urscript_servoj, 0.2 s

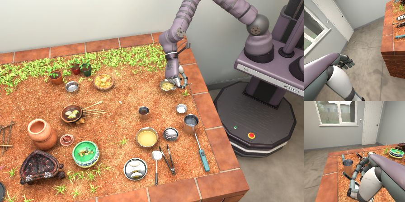R joints 81 39 76 101 -11 40 -19, 567 -345 889, -5 59 -80, 98 20 8, 0, tips 18 32 122, 19 48 124, 7 38 66, -9 36 58, -23 36 53. L joints -42 8 -46 107 -18 31 4, 588 328 1007, 0 0 -100, -100 0 0, 114, tips 15 24 137, 21 -109 141, 4 -109 141, -13 -110 136, -28 -111 118. Torso joints 422. Camera 1350 -17 1905, -49 -33 -81, -55 83 0
servoj([1.4175, 0.6878, 1.3262, 1.7561, -0.2001, 0.6903, -0.3302]) # right
rq_move(255) # right
set_thumb([0.018, 0.032, 0.122]) # right
set_index([0.019, 0.048, 0.124]) # right
set_middle([0.007, 0.038, 0.066]) # right
set_ring([-0.009, 0.036, 0.058]) # right
set_little([-0.023, 0.036, 0.053]) # right
servoj([-0.7331, 0.1400, -0.7993, 1.8590, -0.3192, 0.5327, 0.0767]) # left
rq_move(0) # left
set_thumb([0.015, 0.024, 0.137]) # left
set_index([0.021, -0.109, 0.141]) # left
set_middle([0.004, -0.109, 0.141]) # left
set_ring([-0.013, -0.110, 0.136]) # left
set_little([-0.028, -0.111, 0.118]) # left
set_torso([0.422])

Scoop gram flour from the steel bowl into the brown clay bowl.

servoj([1.4988, 0.8055, 1.3663, 1.6687, -0.1965, 0.8999, -0.4551]) # right
set_thumb([0.018, 0.041, 0.118]) # right
set_index([0.020, 0.038, 0.118]) # right
servoj([-0.7332, 0.1408, -0.7998, 1.8595, -0.3199, 0.5308, 0.0773]) # left
